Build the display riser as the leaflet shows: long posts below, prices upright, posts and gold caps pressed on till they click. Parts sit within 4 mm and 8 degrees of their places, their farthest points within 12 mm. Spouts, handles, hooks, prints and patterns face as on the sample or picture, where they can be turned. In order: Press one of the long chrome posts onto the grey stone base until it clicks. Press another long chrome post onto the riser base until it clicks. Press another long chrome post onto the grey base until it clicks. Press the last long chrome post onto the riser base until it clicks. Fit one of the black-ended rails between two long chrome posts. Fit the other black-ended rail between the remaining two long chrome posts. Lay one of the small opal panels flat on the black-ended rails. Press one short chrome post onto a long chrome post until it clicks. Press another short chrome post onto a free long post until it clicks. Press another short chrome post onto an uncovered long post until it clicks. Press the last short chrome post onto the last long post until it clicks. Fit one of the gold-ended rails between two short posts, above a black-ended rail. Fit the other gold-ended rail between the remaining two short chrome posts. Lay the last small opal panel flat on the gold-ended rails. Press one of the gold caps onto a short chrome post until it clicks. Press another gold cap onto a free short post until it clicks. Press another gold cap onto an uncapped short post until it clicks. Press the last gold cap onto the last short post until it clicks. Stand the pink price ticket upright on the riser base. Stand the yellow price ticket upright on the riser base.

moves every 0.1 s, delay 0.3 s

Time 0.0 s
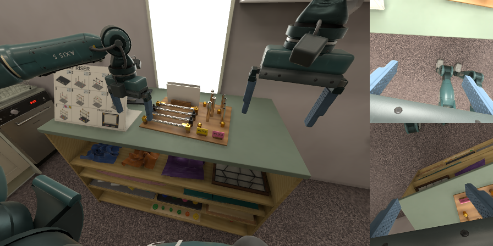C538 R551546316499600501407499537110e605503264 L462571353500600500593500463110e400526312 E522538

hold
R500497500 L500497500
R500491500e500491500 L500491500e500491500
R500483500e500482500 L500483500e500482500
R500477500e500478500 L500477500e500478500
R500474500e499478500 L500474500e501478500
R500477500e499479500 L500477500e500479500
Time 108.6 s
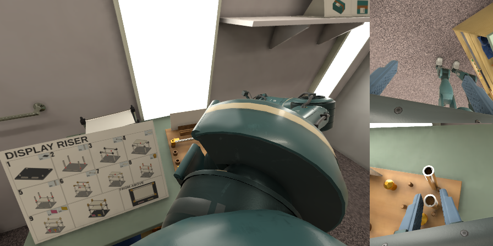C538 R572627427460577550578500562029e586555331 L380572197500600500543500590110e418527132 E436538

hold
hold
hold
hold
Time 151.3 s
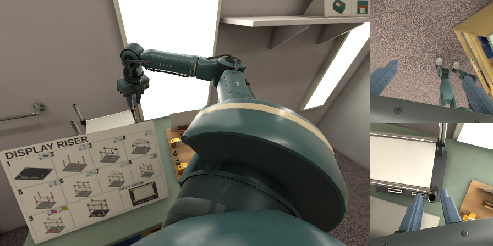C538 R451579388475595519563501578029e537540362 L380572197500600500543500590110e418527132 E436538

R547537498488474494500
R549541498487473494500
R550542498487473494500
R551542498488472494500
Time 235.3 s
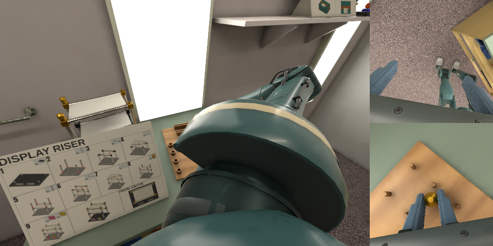C538 R566639422515587547595500469020e577541343 L380572197500600500543500590110e418526132 E436538

hold
R500496500
R499490500e507501494
R495482500500499500500
R487476499500498500500
R475473498500495500500
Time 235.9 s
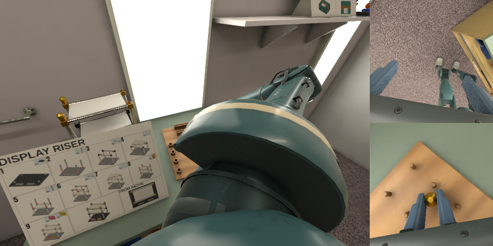C538 R566637422516587547595500469019e578541342 L380572197500600500543500590110e418526132 E436538

R462472497500492500500
R451473496500490500500
R446474496500489500500e497500503
R443474495500488500500e494502506
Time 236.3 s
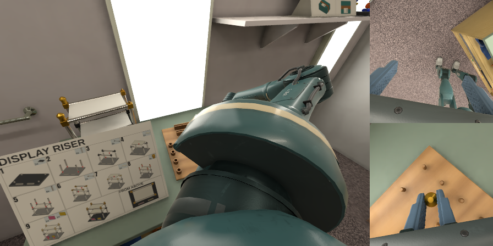C538 R558627422513587548597500474019e581538339 L380572197500600500543500590110e418526132 E436538

R443474495500488500500e491502509
R443474495500488500500e488504512
R443474495500489500500
R443474495500489500500
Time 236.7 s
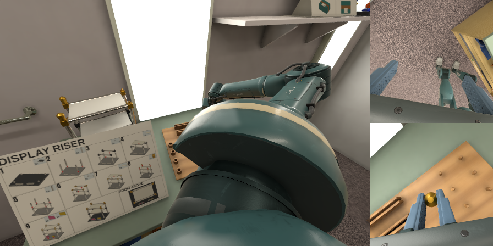C538 R534614419505587550600500491019e578538341 L380572197500600500543500590110e418526132 E436538

R443474495500488500500
R443474495500488501500
R444474494500488501500
R444473494500488500500
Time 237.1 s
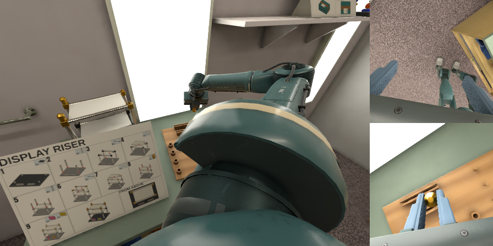C538 R509604417496587550600499508019e570540348 L380572197500600500543500590110e418527132 E436538

R443473495500489500500
R443474495500489500500
R443474494500488500500
R444474494501488500500
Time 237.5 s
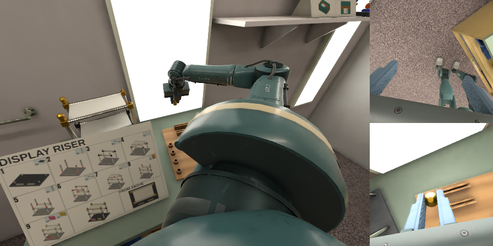C538 R484592414487587548596500527019e557542356 L380572197500600500543500590110e418526132 E436538

R444474494501489500500
R444473495500489501500
R445475494500489501500e454492505 Le500501500
R452480495501490500500
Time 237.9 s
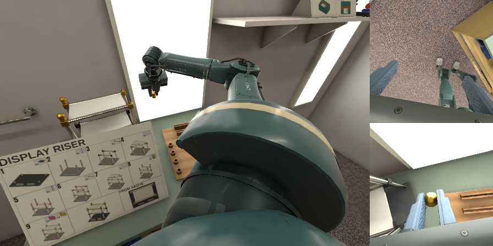C538 R459580411479587545590499543020e539542361 L380572197500600500543500590110e418526132 E436538

R461486496501492500500
R476495497500495501500
R488501499500497501500
hold
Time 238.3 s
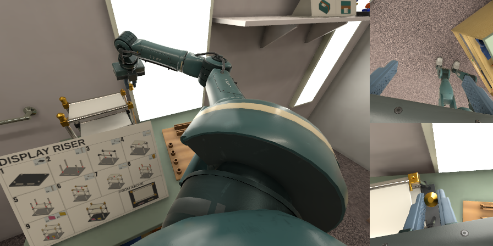C538 R437570409472587541582499557021e521539363 L380572197500600500543500590110e418526132 E436538

hold
R500500500
hold
R499500501
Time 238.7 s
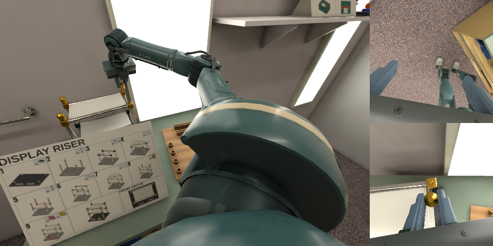C538 R432570408470587540580500560021e518539362 L380572197500600500543500590110e418526132 E436538

R496501507
R492502513
R490504516
R490506515
R494509510
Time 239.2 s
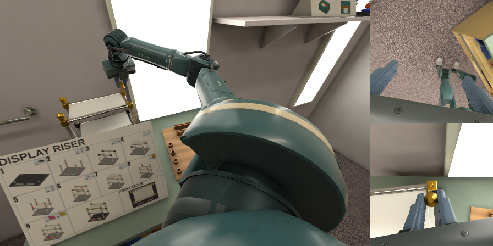C538 R430571411470587540580500560021e515539362 L380572197500600500543500590110e418526132 E436538

R498511503
R500511500
R501509500
R500505500
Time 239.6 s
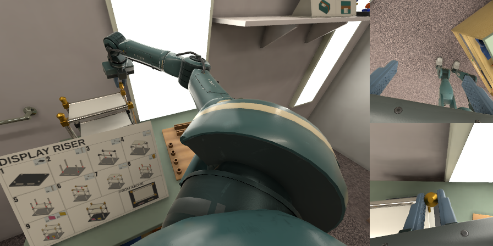C538 R427574415470587540580500560021e511540361 L380572197500600500543500590110e418526132 E436538

hold
hold
R500507500
R501511500
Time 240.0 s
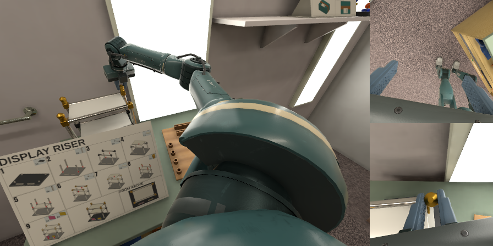C538 R427576415470586540580500560021e511541362 L380572197500600500543500590110e418526132 E436538

R501515500
R500519501
R500522501
R501524501
R501525501
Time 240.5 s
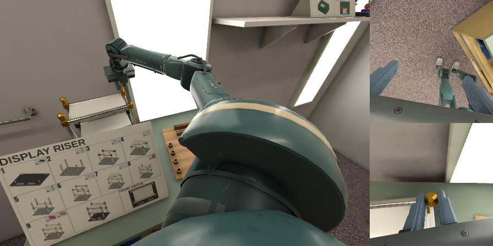C538 R427576416468585542580501560021e512541363 L380572197500600500543500590110e417527133 E436538

hold
hold
R501513501
R501503501
R500501502
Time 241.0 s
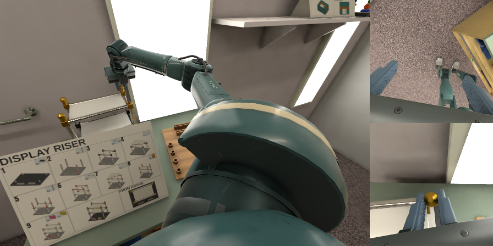C538 R427576416467584542580501560021e512542363 L380572197500600501543500590110e417527133 E436538

R500500501499500498514
hold
hold
hold
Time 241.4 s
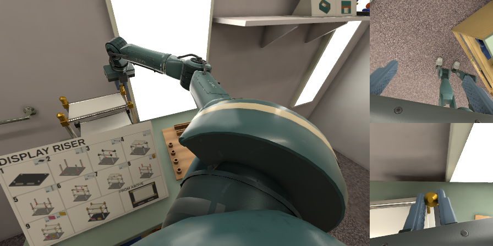C538 R427576415469587539580501560021e511541361 L380572197500600500543500590110e418526132 E436538

hold
hold
R500495499
R501488499
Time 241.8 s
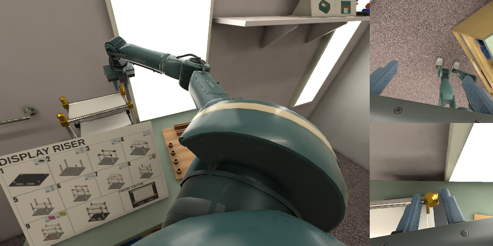C538 R427576415470587540580500560035e511541362 L380572197500600500543500590110e418526132 E436538

R505481499500499500500
R511478497500497500500
R525488493500494499500
R539502489499491498500
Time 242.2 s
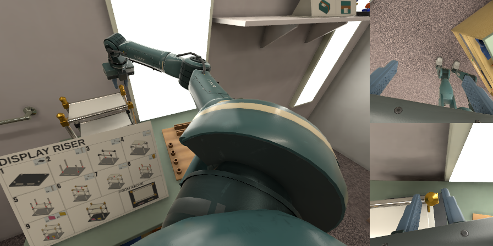C538 R428572415470587539580500560035e512539362 L380572197500600500543500590110e418526132 E436538

R549516486499488498500
R554523484499486498500
R556526483499486498500
R556526482499486498500
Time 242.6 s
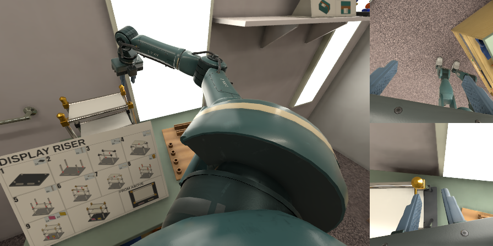C538 R444571411467588535571499570035e529540363 L380572197500600500543500590110e418526132 E436538

R556526482498486498500
R556526483498486498500e553498477
R557526483499486498500e549499474
R557525483499486498500e545499470
